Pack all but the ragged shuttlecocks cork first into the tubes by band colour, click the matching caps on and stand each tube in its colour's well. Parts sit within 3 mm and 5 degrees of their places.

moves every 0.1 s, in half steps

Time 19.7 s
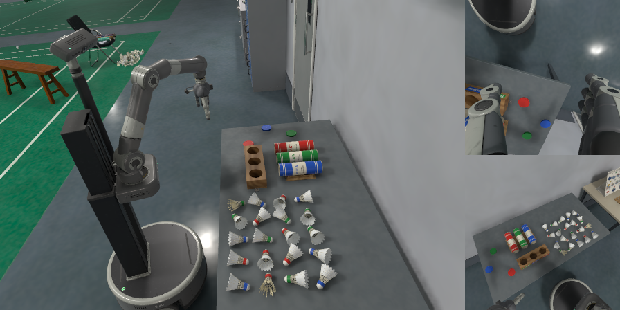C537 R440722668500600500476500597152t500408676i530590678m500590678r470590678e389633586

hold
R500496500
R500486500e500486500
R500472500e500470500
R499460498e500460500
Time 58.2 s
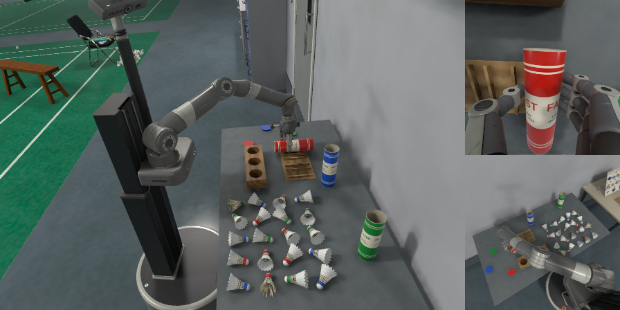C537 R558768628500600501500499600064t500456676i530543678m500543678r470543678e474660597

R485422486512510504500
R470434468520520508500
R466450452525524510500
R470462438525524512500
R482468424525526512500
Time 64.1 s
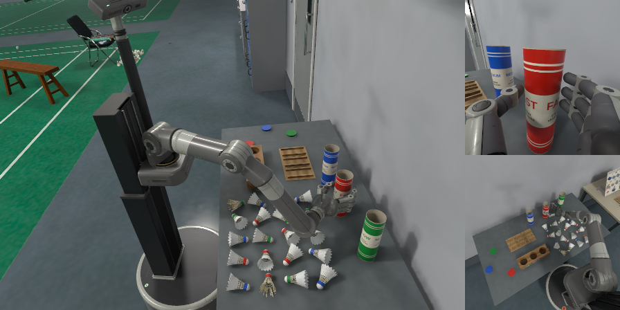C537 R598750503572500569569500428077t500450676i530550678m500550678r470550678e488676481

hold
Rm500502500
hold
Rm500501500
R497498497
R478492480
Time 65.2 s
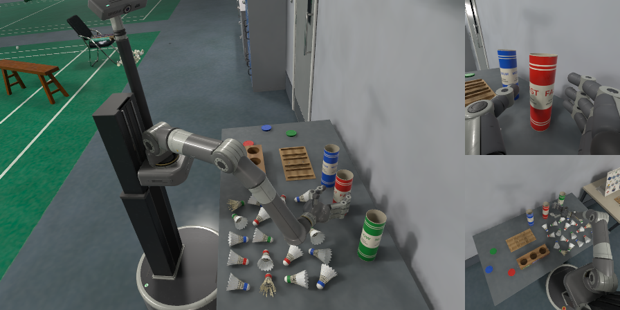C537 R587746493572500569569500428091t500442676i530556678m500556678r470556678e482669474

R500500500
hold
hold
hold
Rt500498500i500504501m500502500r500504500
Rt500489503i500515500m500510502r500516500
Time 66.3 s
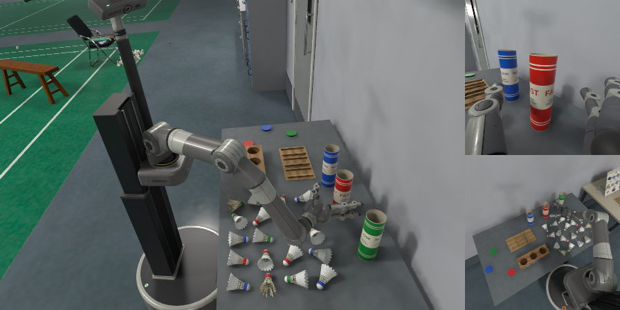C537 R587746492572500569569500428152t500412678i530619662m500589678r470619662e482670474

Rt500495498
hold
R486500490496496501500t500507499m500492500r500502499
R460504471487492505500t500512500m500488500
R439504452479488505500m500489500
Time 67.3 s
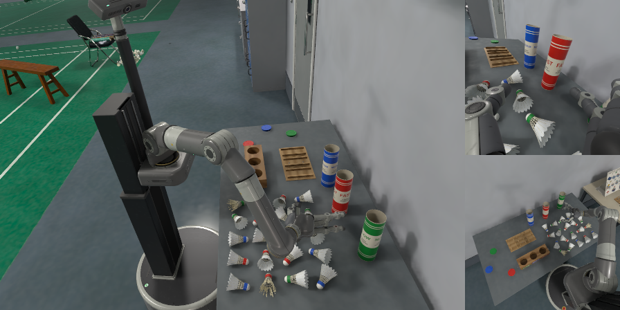C537 R559748472558530576581485444113t500427676i530624657m500563678r470625657e475656469

R418502442471484508500t500508500m500495500e491466505
R420502441471482508500t500508500m500495500
R419504439471482508500t500508500
R418506440471482508500t500509500
R418506442471482508500t500503500i500498502m500490500r500499501
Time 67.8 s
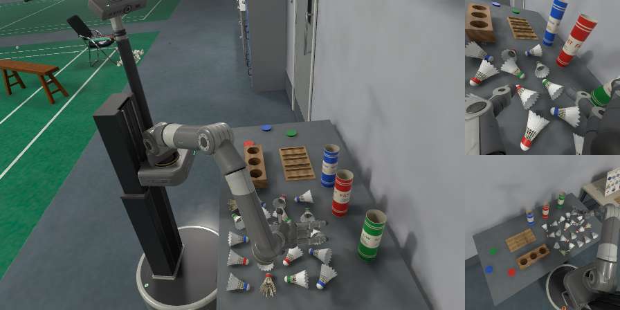C537 R536750455544554572590478462095t500438676i530624657m500557678r470625657e472648470

R421508443471482508500i500501500m500499500r500499500
R421510443471482508500t500502500
R419514444471484508500t500503500r500501499
R421520445472484510500r500503497
R424530446472484510500r500503497
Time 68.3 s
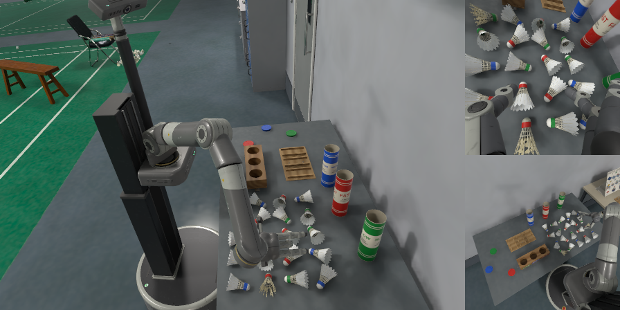C537 R514755438530574560596477482092t500440676i530624658m500556678r470621660e472643472

R441540457473484507500r500505496
R467550478477486506500
R487544492483492506500r500505496
R497526497491496503500r500504497
Rr500502498
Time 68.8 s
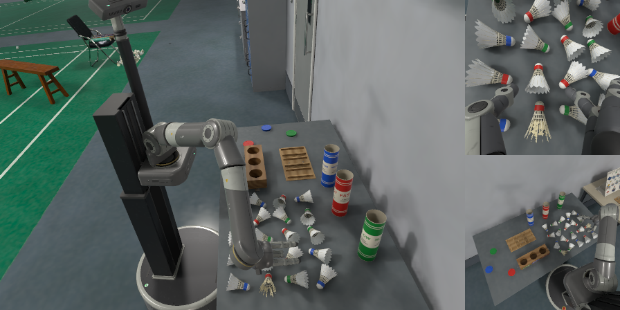C537 R507764433522583551597478493092t500441676i530623658m500556678r470625657e476646474

R500504500
R501502502
Rr500502498
hold
R501514502t500508499m500491500r500502498
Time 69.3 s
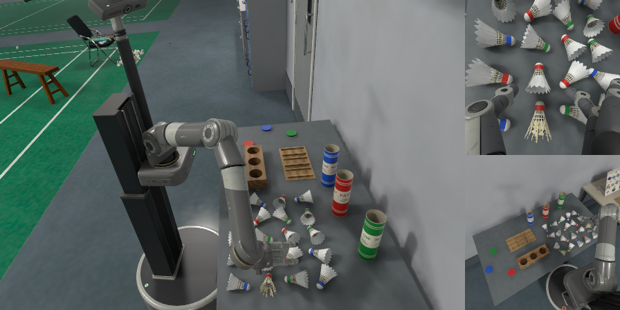C537 R507765433522583550597479493092t500441676i530623658m500555678r470623659e476646475

R501542502498498501500t500511499m500488500
R501556502t500511500m500488500
R503552501t500511500m500488500
R502534499t500511500m500488500
R500514500t500512500m500488500
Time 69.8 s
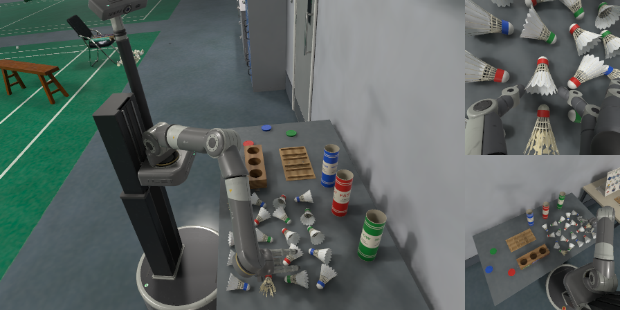C537 R507777434521584550598479494061t500455676i530623658m500539678r470622659e478655473

R500502500t500501500i500501499m500498500
Rt500503499i500499501m500495498r500500499
Ri500495504m500494498r500497503
Rt500505499i500494505m500493499r500495504
Ri500494505r500496503
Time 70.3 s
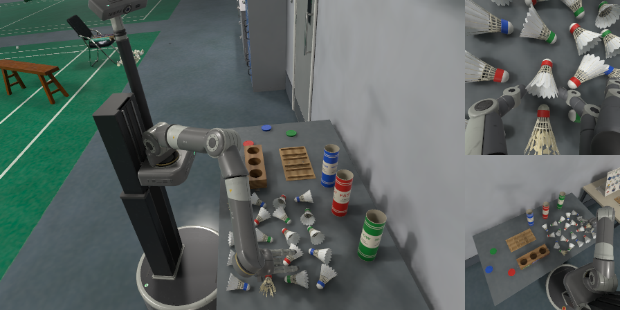C537 R507777434521584550598479494056t500457676i530618663m500536678r470617664e478655473

Ri500494505
Rr500496503
Ri500498502r500495503
hold
R500480500498500501500r500496502
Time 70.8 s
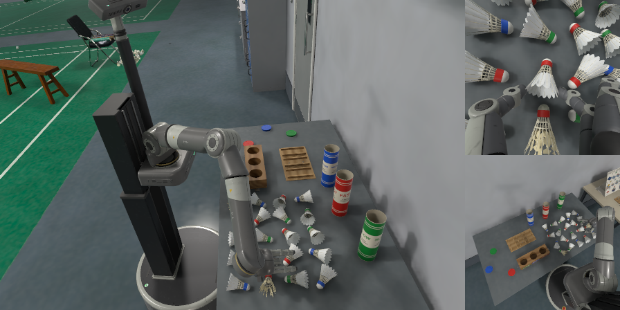C537 R507776434521584550598479494056t500457676i530612667m500536678r470610668e478655473

R501446502494498500500r500495503
R510418511486494496500
R528406524479490495500e514414582
R545408537472488493500
R557416548470488493500
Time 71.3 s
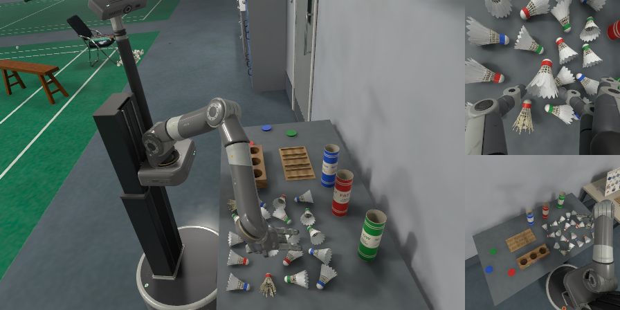C537 R514754439523591535596474505056t500457676i530612668m500536678r470606670e480635490

R561424553470488493500
R566428555468488494500
R569432558468488494500
R572436560470488493500
R571440558470488493500
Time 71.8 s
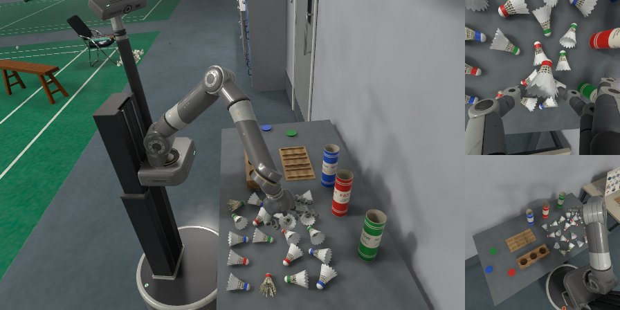C537 R533735454527596510593471524056t500457676i530612668m500536678r470606670e478618521

R572442560470488493500
R575444563470488493500
R575446563468488494500
R576448560468488492500
R577450562470488492500
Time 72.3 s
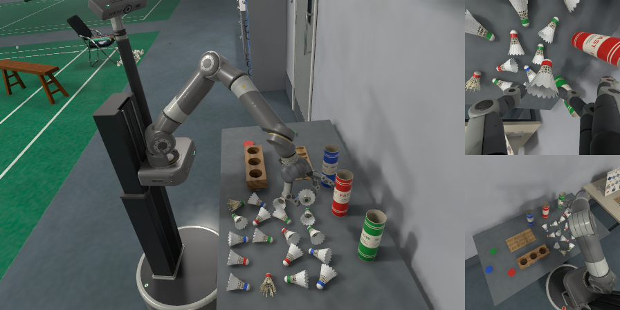C537 R554720471534593486587475542056t500457676i530612668m500536678r470606671e473613546

R575454563470488492500
R577456564468490492500
R580454565468490492500
R578458566470488492500
R577462564470488492500
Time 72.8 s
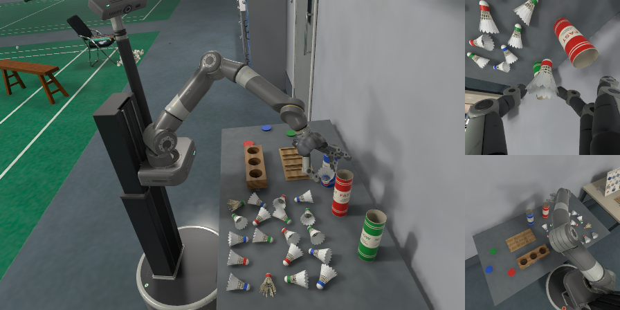C537 R575707488543583464580483558056t500457676i530612668m500536678r470606671e471620569

R579464563468488492500
R583468567468488492500
R583476567470488492500
R568492557472490493500
R547518539477492493500
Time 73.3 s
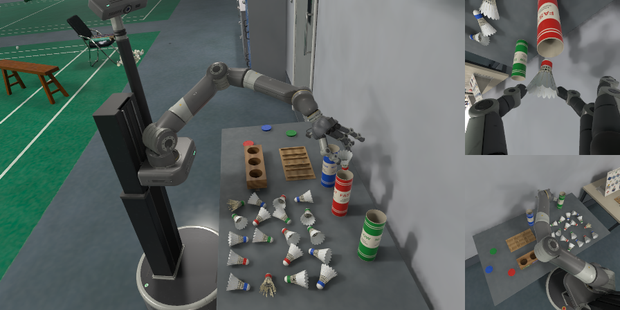C537 R596701505552568448573496569056t500457676i530612668m500536678r470606670e473639587

R527528522483494495500
R511518507490496497500
R504506501
R500502500499498498500
hold
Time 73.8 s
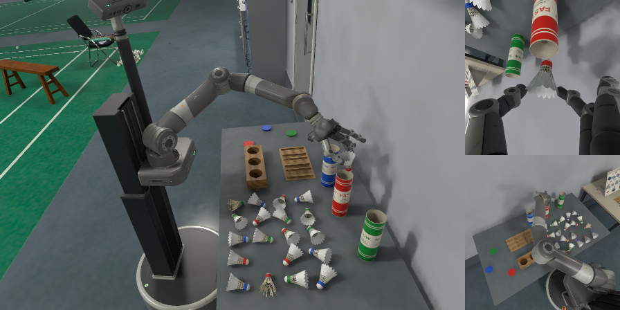C537 R599704507555563446571499571056t500457676i530612668m500536678r470606671e474647591

hold
R499500498
hold
hold
R499500498
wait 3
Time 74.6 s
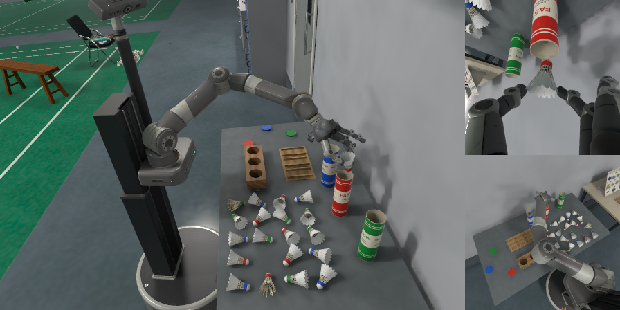C537 R599704507555563446571499571056t500457676i530612668m500536678r470606671e474646591

R500500500494502506500
R502500499490504514500
R504502501488502515500
R502500499489502512500
R500500500494502508500
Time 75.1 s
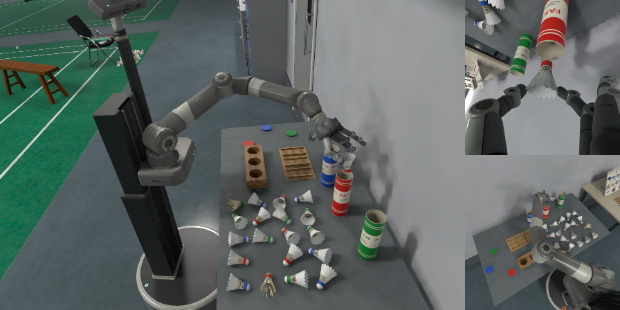C537 R599705507548564439571512569056t500457676i530612668m500536678r470606671e477653591

hold
R500498500498500501500
hold
R500500500500500500500
hold
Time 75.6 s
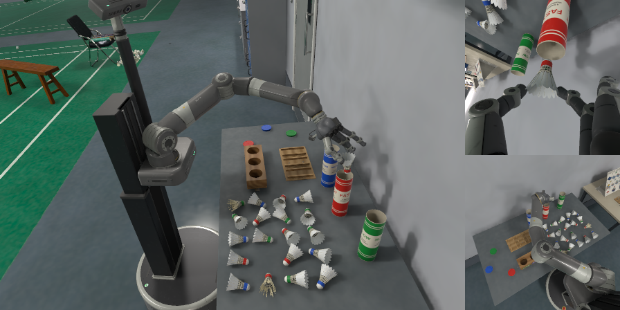C537 R599705507547564439571514569056t500457676i530612668m500536678r470606671e477653591

R500504500
R500526500501500502500
R500552500503500501500
R502568499e507524502
R500568500
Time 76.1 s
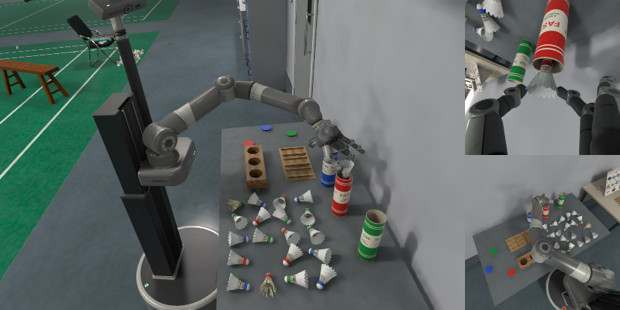C537 R599716507546565439572513569056t500457676i530612668m500536678r470606671e478657591

R498554501
R498542501
R498524501
R500512500
R500504500
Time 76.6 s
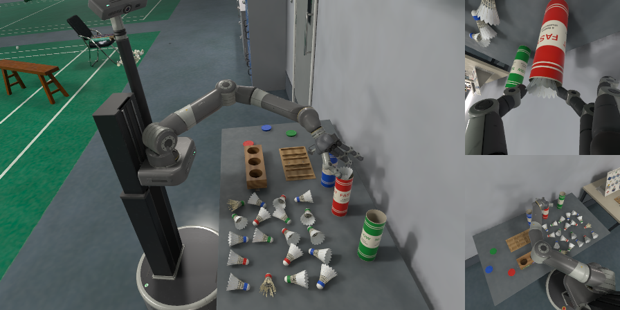C537 R599724507546564439571513569056t500457676i530612668m500536678r470606671e479663592

hold
hold
R503504503
R506504504
hold
hold
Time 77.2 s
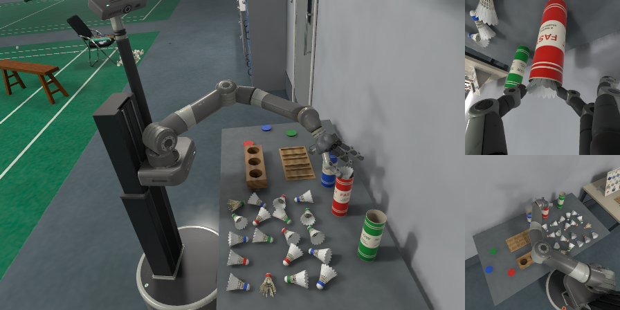C537 R600724508547564439572513569056t500457676i530612668m500536678r470606671e479663591

hold
R503502503
R504502505
R503502503
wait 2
Rt500503500i500501499m500496500
Rt500501500i500501500m500499500
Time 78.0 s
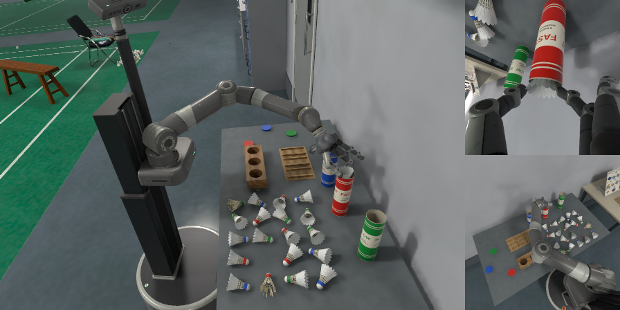C537 R600724508547564439571513569056t500457676i530612668m500536678r470606671e480663591

Rt500499500m500501500
Rt500498500i500501499m500502500
Rt500497500m500503500
Rt500495500i500498502m500505500
Rt500488500i500506495m500517500r500509494
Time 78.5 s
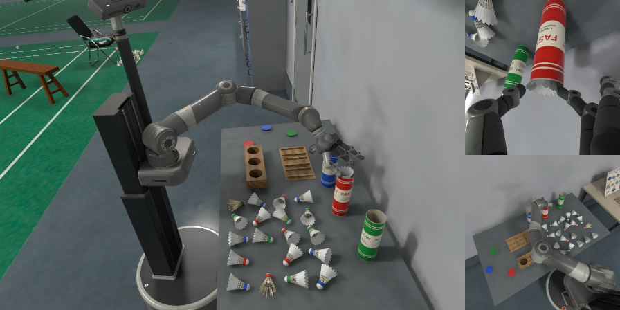C537 R600724508547564439571513569062t500454676i530612667m500539678r470606671e480663591

Rt500486500i500509493m500523499r500513491
Rt500490500i500511491m500523499r500514490
Ri500508493m500516499r500510492
Ri500505496m500509499r500507495
R500498500m500503500
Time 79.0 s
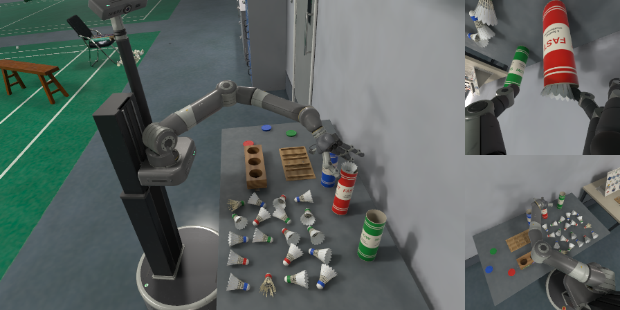C537 R600725508546565439571513569100t500442676i530623658m500565677r470622659e480663591

Rm500499500
R500498500m500497501r500501499
R501492497501500502500m500495501r500501499
R511472490510504503500m500494501
R521456474520508504500m500494501
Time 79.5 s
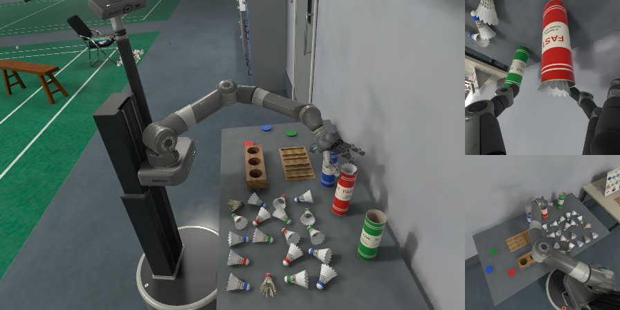C537 R601722508545567441572512568097t500442676i530624657m500562678r470624657e481661589

R530464441527510505500m500495500
R532486410530510507500
R517510397532512506500m500498500
R492532397532512506500
R471544406531510504500
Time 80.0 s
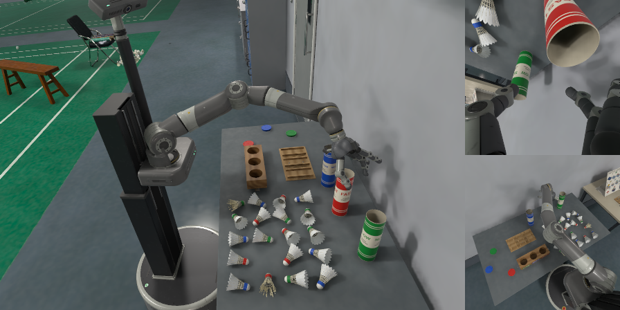C537 R605721486534583456579500561092t500441676i530624657m500557678r470625657e494653560

R461554414533510503500e516476406
R451560422534510505500
R445564426532512506500
R438566439532512506500
R433570449532510506500
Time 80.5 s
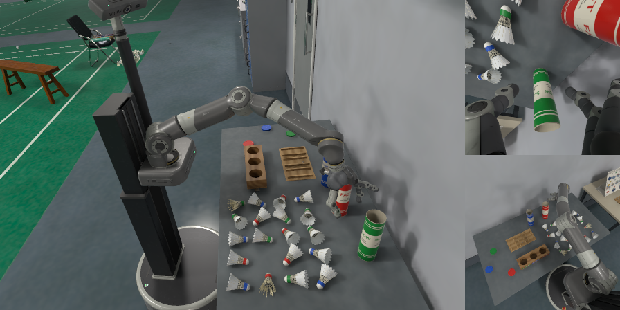C537 R592738466526594480585487550092t500441676i530624657m500556678r470625657e497649537

R428570457532512506500
R426570469530512507500
R422570489530512507500
R421566504530512507500
R441556512527510505500
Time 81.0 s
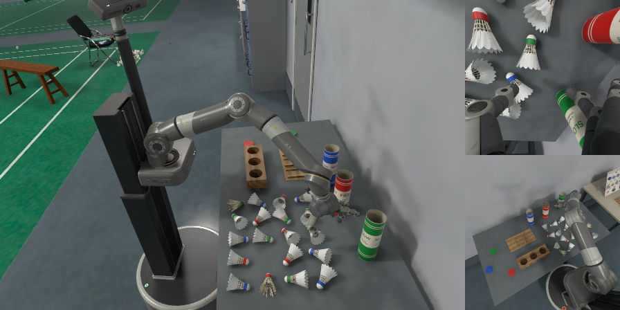C537 R571758460520598504591480535092t500441676i530624657m500556678r470625657e496648523

R462548513521506505500
R482532508512504504500
R493512505507502502500
R497502503
hold
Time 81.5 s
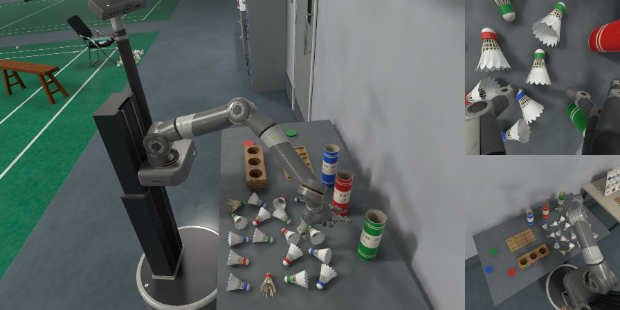C537 R565765462518597515593478530092t500441676i530624657m500556678r470625657e496650518

hold
hold
hold
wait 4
R500526500t500507500m500492500
R501552502t500511500m500488500
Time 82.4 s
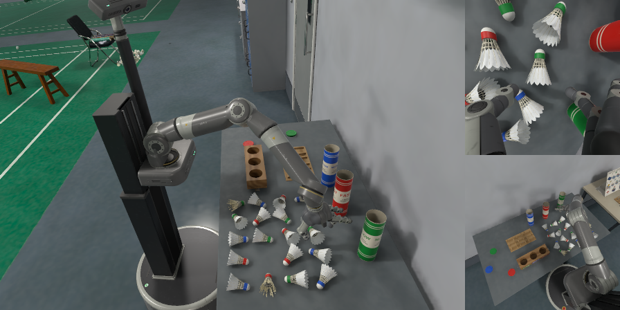C537 R565767462518597515593478530090t500442676i530624657m500555678r470625657e497652517

R500556500500502500500m500488500
R502542499t500511500m500488500
R500522500t500511500m500488500
Rt500511500m500488500
Rt500512500m500489500
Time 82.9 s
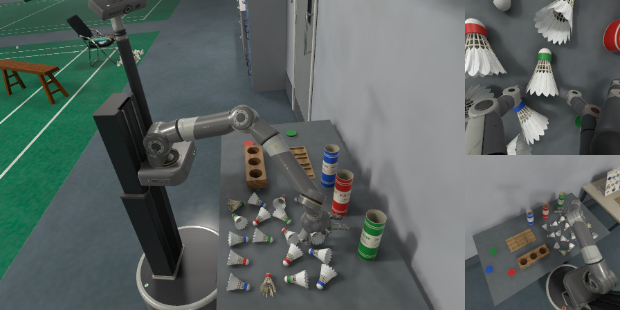C537 R566776462518597515593478529059t500457676i530624657m500539679r470625657e498658516

Rt500501499m500496499r500499501
Rt500502499i500496503m500493498r500494505
Ri500494505r500493506
Ri500493506r500492506
Ri500492506r500492506
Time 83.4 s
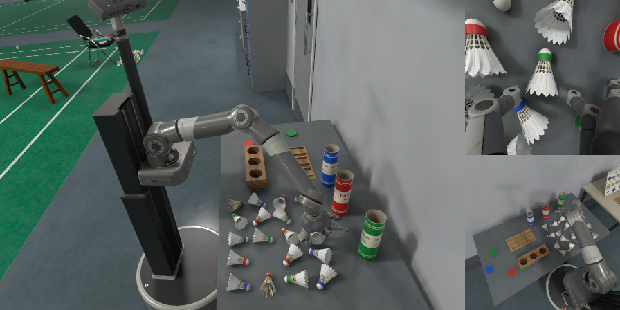C537 R566776462518597515593478529058t500456676i530619662m500538678r470618662e498658516

Ri500492506m500495499r500492506
Ri500495504r500493505
R500494500i500495504r500492505
R501464502495500498500i500497502
R501432502488498496500i500501499
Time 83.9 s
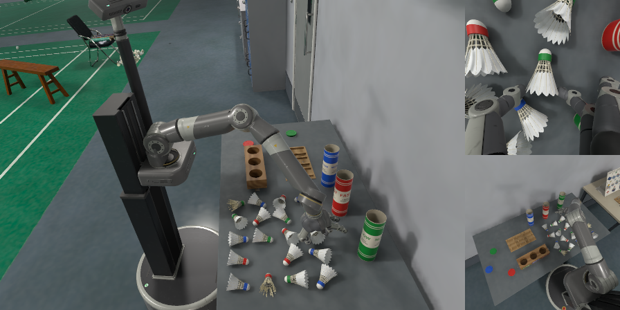C537 R566773462519597513593478530058t500456676i530610669m500538678r470607670e498655518

R503414503478494491500
R506414500470494487500i500500499
R510416499466494487500
R514418497464492487500i500496502
R522418497464492487500i500495503
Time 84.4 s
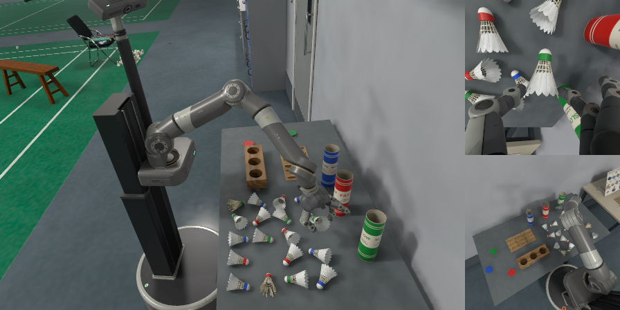C537 R568750462530595489588477541058t500456676i530609668m500538678r470606671e492638537

R528420495464494487500
R531424491464494487500
R535426490466494487500
R538428489466494487500
R540430488464494487500
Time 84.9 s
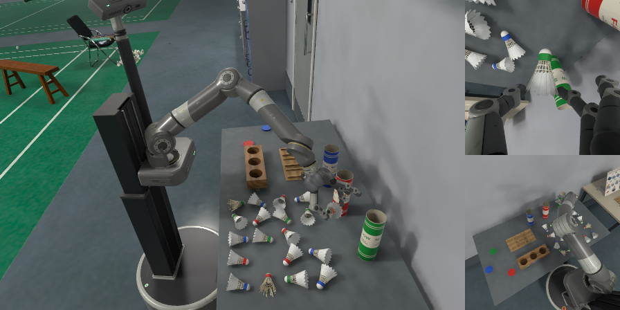C537 R577728459544582462582481553058t500456676i530606671m500538678r470606671e487634554

R544434487463494485500
R547436484465492485500
R551440482465492485500
R555442481463494485500
R557446482463494485500
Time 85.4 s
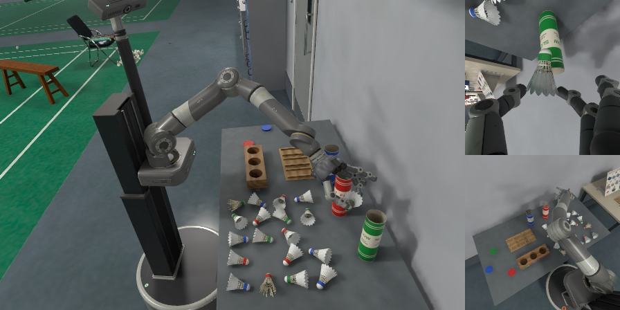C537 R591710454556559442576490564058t500456676i530605671m500538678r470606671e487638561

R561452481465492485500e509502478
R564462476465494485500e507480442
R565474473468494486500e512484426
R554498483472494486500e516502437
R532526495477494489500e518518460
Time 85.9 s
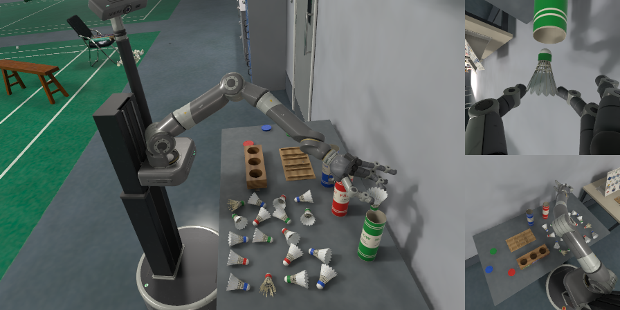C537 R607702447565532431572501569058t500456676i530605671m500538678r470606671e490639550

R517528500485496493500e514518478
R506516500492496496500e507510489
Re502504495
hold
hold
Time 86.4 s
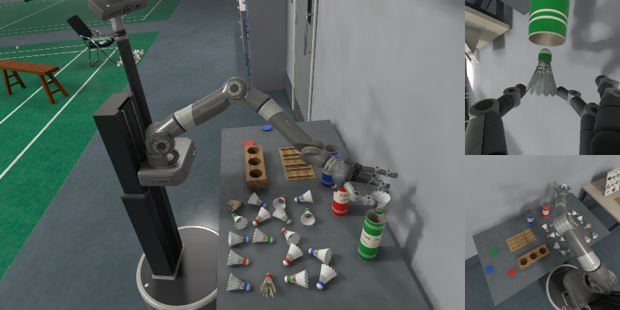C537 R609705448568524431570504571058t500456676i530605671m500538678r470606671e492642548

hold
R499528498499500496500
R499556498496502495500
R501574497
R503572501497500499500
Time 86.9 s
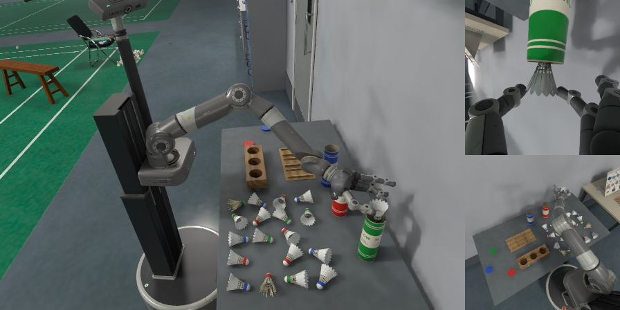C537 R609717447568522430571504570058t500456676i530605671m500538678r470606671e495648547

R498556501
R498540501
R500524500
R500514500
hold
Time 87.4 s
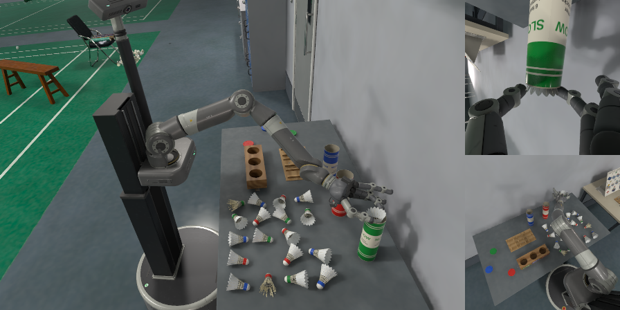C537 R609726447568521430571504570058t500456676i530605671m500538678r470606671e498655546

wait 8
Rt500502500m500497500
Rt500499500m500499500
Rt500498500m500502500
Rt500497500m500503500
Rt500496500m500504500
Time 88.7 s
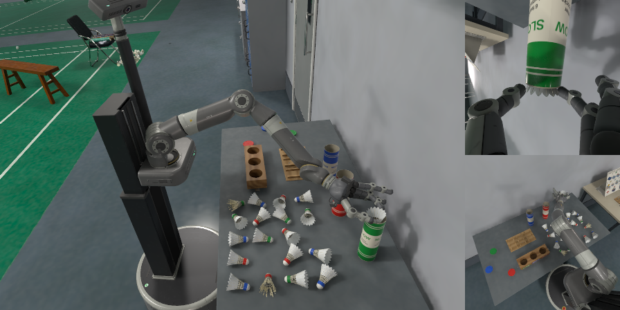C537 R609726447568521430571504570062t500455676i530605671m500540678r470606671e498655546

Rt500492500i500505497m500509500r500505497
Rt500486500i500512492m500516500r500512492
Rt500490500i500514490r500514491
Ri500513491r500512491
Ri500509493r500508494
